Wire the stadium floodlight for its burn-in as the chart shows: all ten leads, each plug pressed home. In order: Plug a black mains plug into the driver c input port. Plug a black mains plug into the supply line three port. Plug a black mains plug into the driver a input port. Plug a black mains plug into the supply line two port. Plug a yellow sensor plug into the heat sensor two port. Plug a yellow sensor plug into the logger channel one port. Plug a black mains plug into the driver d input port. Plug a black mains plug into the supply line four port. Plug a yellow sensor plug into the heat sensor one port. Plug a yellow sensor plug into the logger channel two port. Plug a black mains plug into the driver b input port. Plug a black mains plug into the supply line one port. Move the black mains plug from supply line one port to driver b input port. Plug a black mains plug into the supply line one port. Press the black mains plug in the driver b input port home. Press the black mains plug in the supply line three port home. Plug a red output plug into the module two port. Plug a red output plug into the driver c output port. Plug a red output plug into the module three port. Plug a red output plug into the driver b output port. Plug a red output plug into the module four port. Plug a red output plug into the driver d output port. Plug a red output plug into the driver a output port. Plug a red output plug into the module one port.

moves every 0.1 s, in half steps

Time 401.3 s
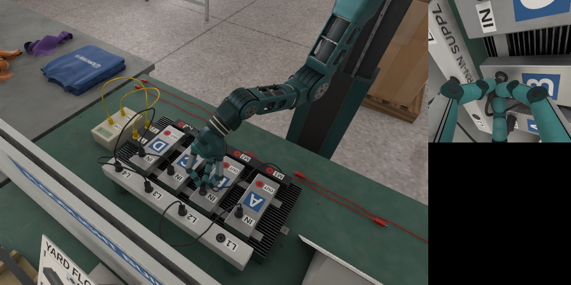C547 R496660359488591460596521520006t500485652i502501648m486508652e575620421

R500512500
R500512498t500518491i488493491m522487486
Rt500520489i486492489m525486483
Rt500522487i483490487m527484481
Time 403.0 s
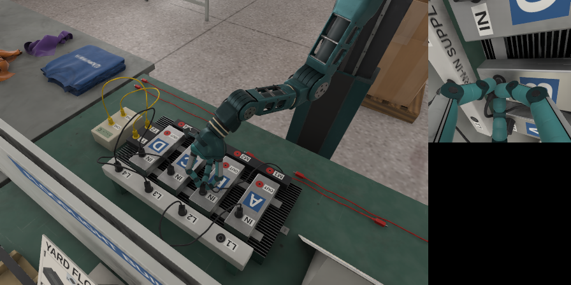C547 R496662360488591459596521520004t500485652i501501647m486508652e575620422

hold
R500518496
hold
hold
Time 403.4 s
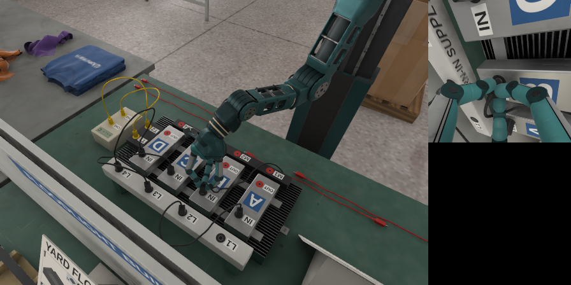C547 R496662360488591459596521520004t500485652i501501647m486508652e575620421

Ri485491489m527483481
hold
R500512498t500513494i491495494m516490491
R500506498506500496500t500501499i499499499m502499499
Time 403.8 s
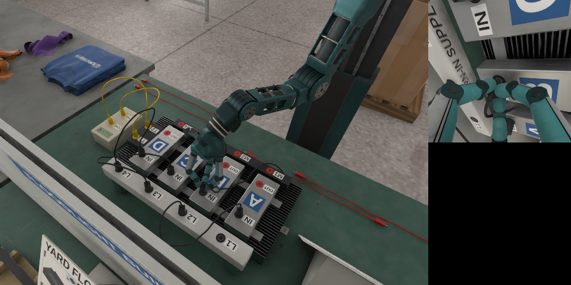C547 R496662360488591460596521520005t500485652i501501647m486508652e575620422

R500502498506500494500t500499500i501500500m499500500
Rt500499500i502501500m499501500
Rt500499499i503501500m499501499
R502500502t500498499i503502500m499501499
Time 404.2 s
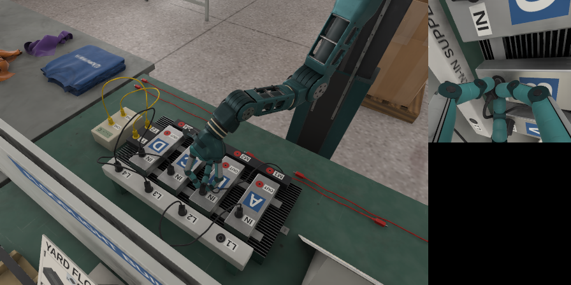C547 R496662359491592462596518520010t500483652i503502647m484509652e574619421

Rt500494500i511506503m495503500
R500498500t500493500i513508504m495503500
Rt500496501i512507504m497502501
Ri508505503m500500501
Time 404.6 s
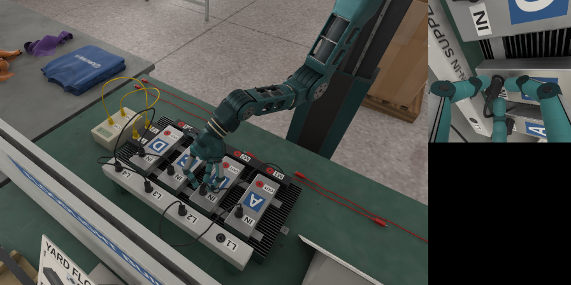C547 R496662360490592462596518520026t500476652i514508650m480512652e574619421

Rt500501501i505503502
Rt500501500
hold
R500496498506500498500
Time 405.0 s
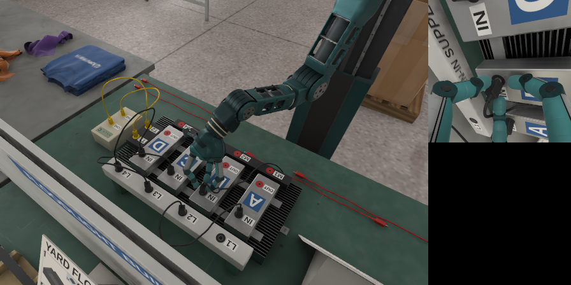C547 R496662360491592462596518520028t500477652i519511652m481511653e574619421

R500488496518500497500
R498480490530498493500
R497478486538498490500
R495482482540500490500
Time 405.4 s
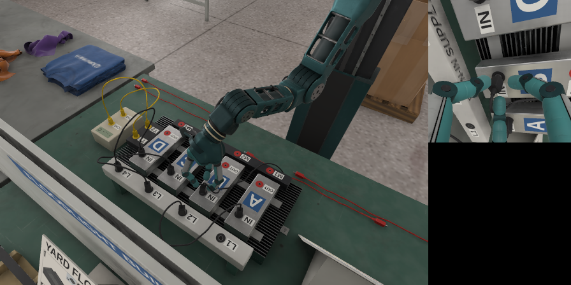C547 R496658358496599483597508524028t500477652i519511652m481511653e568615414

R495490480538500492500
R497494482528500493500t500505500i496498500m505497500
R498496490514500497500
Rt500505500i496498500m505497500
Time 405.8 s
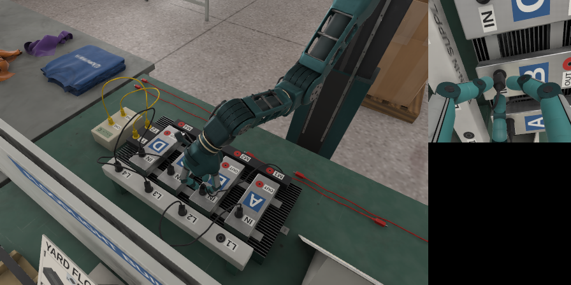C547 R495658356500600500597500525020t500482652i516509652m485509653e561609404

Rt500505500i496498500m505497500
Rt500505500i496498500m505497500
Rt500505500i496498500m505497499
Rt500503500i496497500m506497499
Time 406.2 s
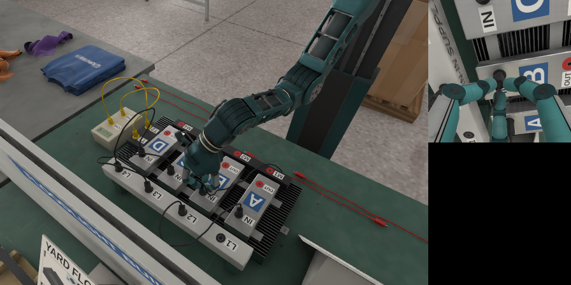C547 R495657356499600500597501525010t500487653i512507652m489506653e562609404

Rt500499500i496498500m505497500
Ri496497500m505497500
Ri495497500m505497500
Ri495497500m506497499
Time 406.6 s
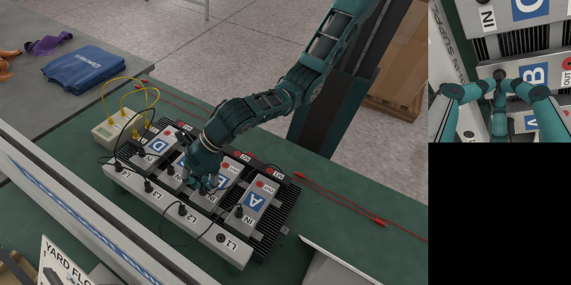C547 R495657356499600500597501525006t500485653i509505653m493504654e562609404

Ri495497500m502499499
Ri494496499
Ri493496499
Rt500503499i495497497m506496497
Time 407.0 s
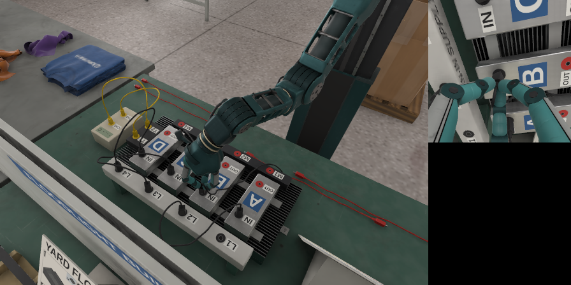C547 R495657356499600500597501525005t500484653i506503654m492504654e561609404

Rt500509496i489494493m513492493
Rt500514493i484491488m519489488
Rt500515492i482490487m520488486
hold
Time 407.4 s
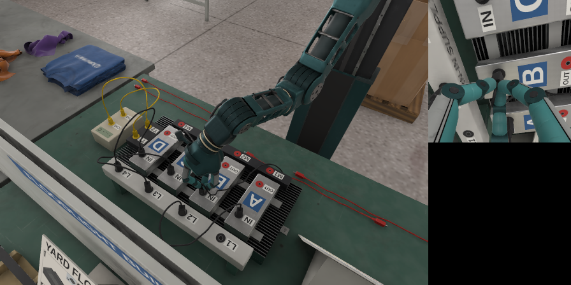C547 R496657356500600500597500525002t500485652i505503653m493504654e561609404

Rt500514493
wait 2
R496504498t500513494i484491489m518489488
R494504496t500508496i492496493m510494492
R492504494t500502499i503502498m499501497
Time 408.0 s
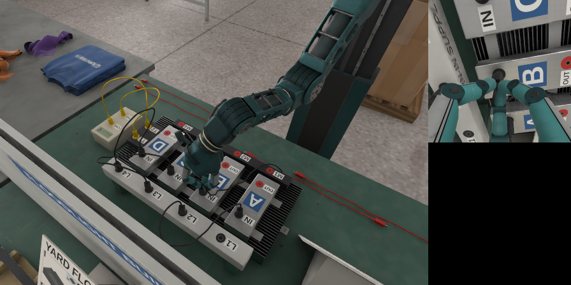C547 R495657356500600500597500525003t500485652i506503653m493504654e561608404

R490504494t500499500i507504500m494503499
Rt500500501i508505500m493504499
Rt500499501i507504501m494503500
hold
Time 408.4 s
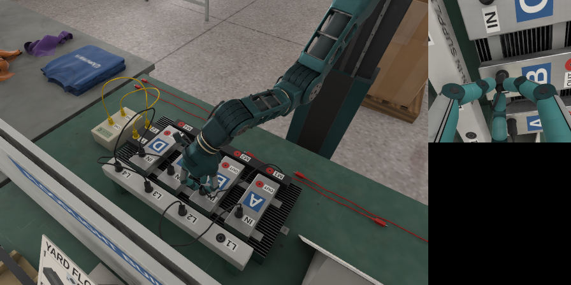C547 R494657355500600500597500525014t500485653i513508652m487508652e561608403

Rt500500499i501501500m497502500
Rt500507499i496498500m503498500
Rt500506500
Rt500505500i496498500
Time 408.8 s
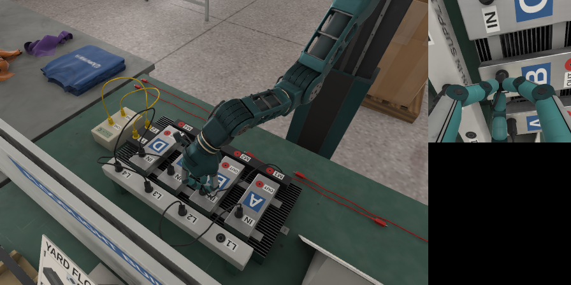C547 R494657355499600500597501525008t500490653i511507653m488507652e561608403

Rt500505500i495497500m501499500
Rt500502499i498499499
Rt500507497i492495496m508495496
Rt500507496i491495495m509495496
Rt500508496i491495495m510494495
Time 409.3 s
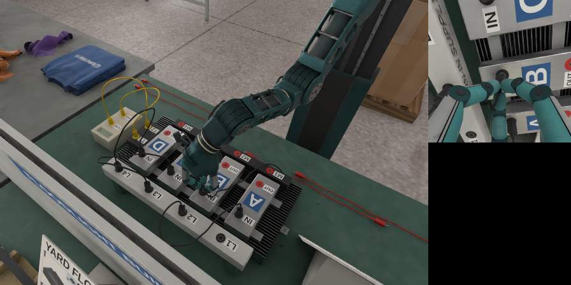C547 R494657355499600500597501525005t500491653i509505652m488507653e561608403

Rt500509496i491495495m511494494
Rt500510495i489494494m512493493
Ri488493493m513492493
Rt500511494i487493492m514492492
Rt500512494i486492492m515491491
R500502502t500513493i485491491m516490490
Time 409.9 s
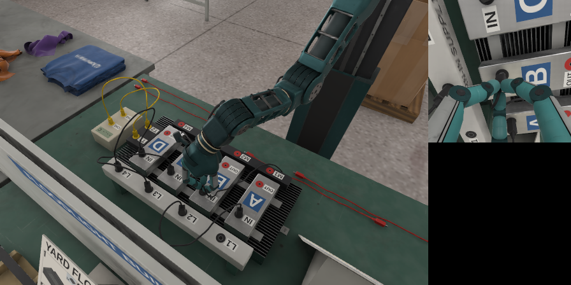C547 R494657355499600500597501525005t500491653i509505652m488507653e561608403

R502500506t500514492i484491490m518490489
R502500508i483490489m519489489
Rt500515491i482490488m520489487
Rt500516491i481489487m521488487
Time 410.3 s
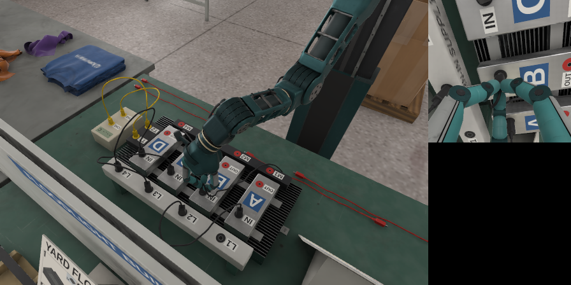C547 R495657356499600500597501525005t500492653i509505652m488507653e561608404

R500504502t500517490i480489486m522488485
R500508502
R500512502t500519489i479488484m524486483
R500514502i478487484
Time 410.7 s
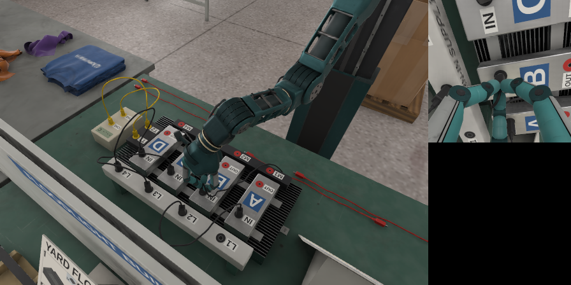C547 R495657356499600499597501525005t500492653i509505652m488507653e561608404

R500514502t500520488i477487483m525485482
Rt500521487i476486482m526485481
Ri475486481m527484480
Rt500522486i474485480m528484479
R500518502t500523485i473485479m529483478
R500528500t500524485i472484478m530483477
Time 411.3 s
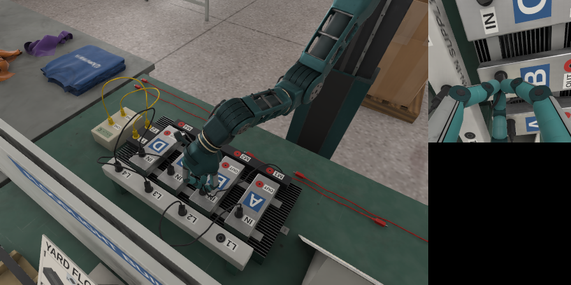C547 R494658356499600499597501525005t500492653i509505652m488507653e561608404

R502534500t500525484i472484477m531482476
R502536500t500525483i471483475m532482474
R502532500t500526482i470483474
Rt500527482i469482474m533481473
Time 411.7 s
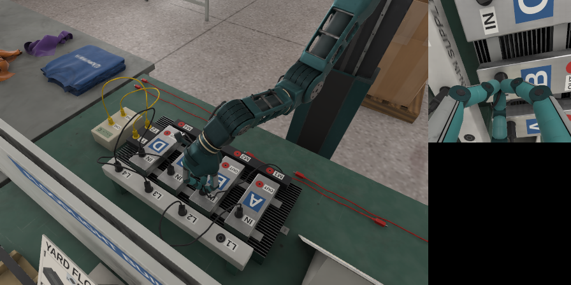C547 R494659356498600498597502525005t500492653i509505652m488507653e561608404

Rt500527481i468482472m534480471
R502532498
Rt500529480i467481470m535480469
R502524498t500529479i466480469m536479468
R502506498
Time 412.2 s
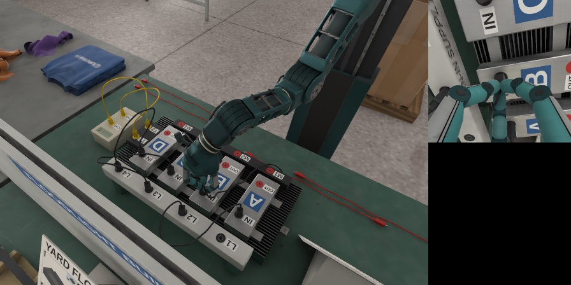C547 R494659356499600499597502525005t500492653i509505652m488507653e561608404

R502498498
R500496498
R500494500
hold
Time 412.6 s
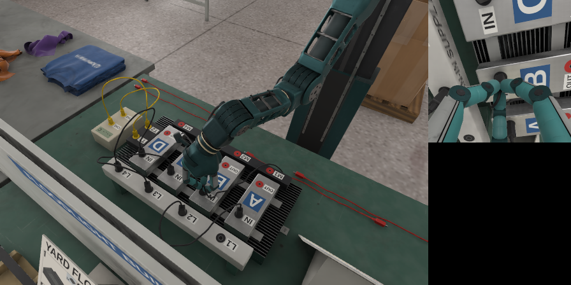C547 R495658356500600500597500525005t500492653i509505652m488507653e561609404

hold
hold
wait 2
R500492500
R500490500
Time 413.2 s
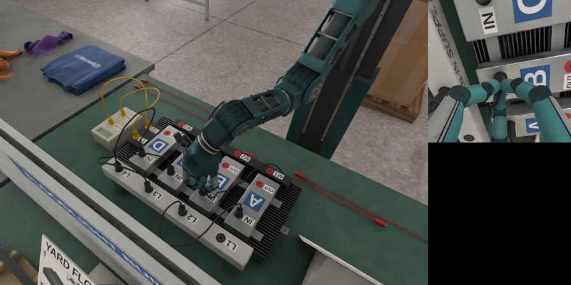C547 R495658356500600500597500525005t500492653i509505653m488507653e561609404

hold
hold
R500492500
R500502500
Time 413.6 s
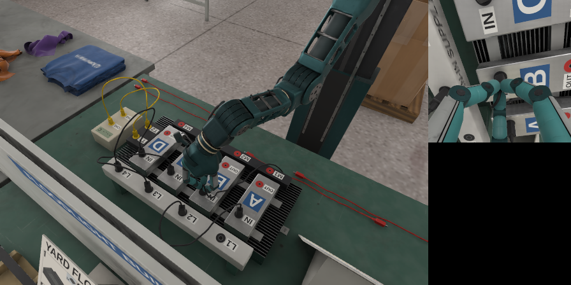C547 R494658356500600500597500525005t500492653i509505653m488507653e561608404

R500512500
R502514500
hold
R500508500t500520486i475486479m528484478
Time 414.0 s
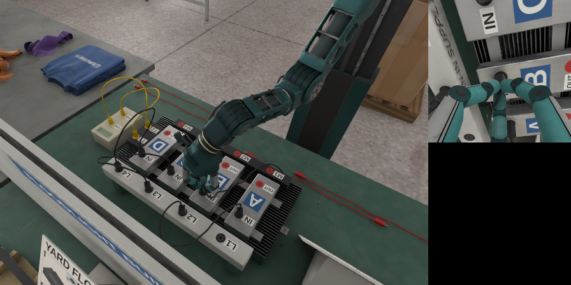C547 R494658356499600499597501525005t500492653i509505652m488507653e561608404

R500502500t500501495i494497493m509495492
Rt500487500i509505500m494503499
Rt500485501i512507501m492505500
Rt500485502i513508502m490506501
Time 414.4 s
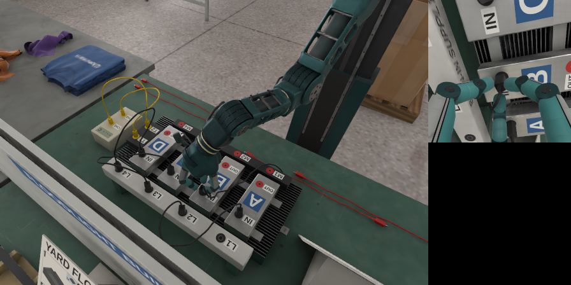C547 R494658356499600500597501525022t500479652i516509652m484509652e561608404

R504500502t500494501i507504501m491505501
Rt500499500i502501500m493504500
Rt500502500
R500500498i499499500
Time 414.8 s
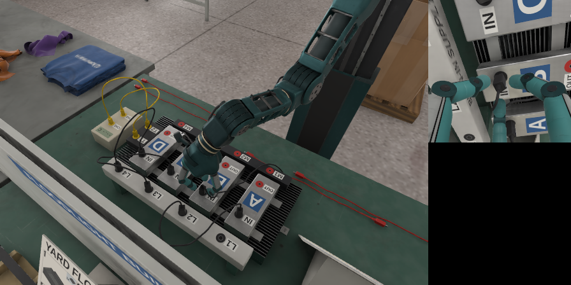C547 R494658356499600500597501525032t500477652i521512652m477513652e561608404

R500492500t500501500m499500501
R500484500m501500501
R502476500
R502470500m502499500
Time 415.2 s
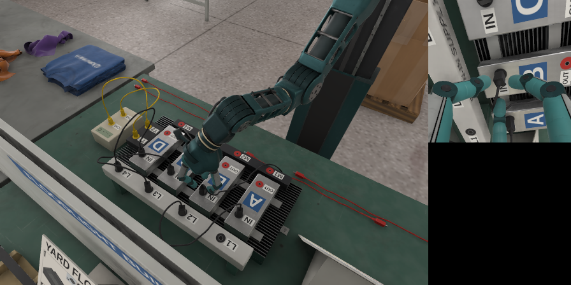C547 R495654356499600500597501525031t500477652i520511652m477513653e561608404

R500466500m502499500
R498462500t500494500i505503500m496502500
R500458500t500488500i510506500m491505500
R500454500t500483500i514508500m487508500
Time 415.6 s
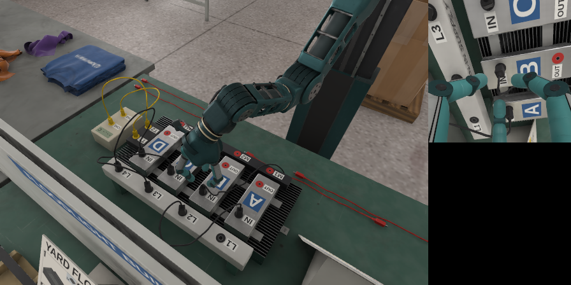C547 R495646356499600500597501525044t500469653i526515652m473516653e560607403

R500450500t500482500i516509500m485509500
R500446500t500482500i517510500m485509500
R500446500t500487500m488507500
R500444500
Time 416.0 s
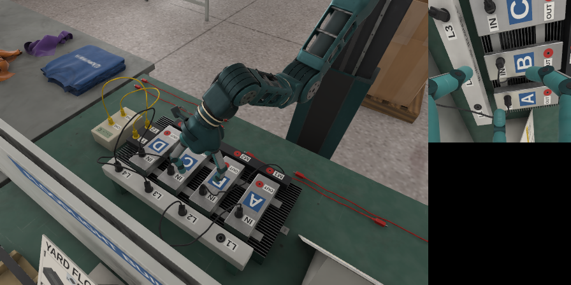C547 R495635356499600500597501525084t500449653i543525653m457525653e558605401

R500442500
R500444500
R500444500
R500444500
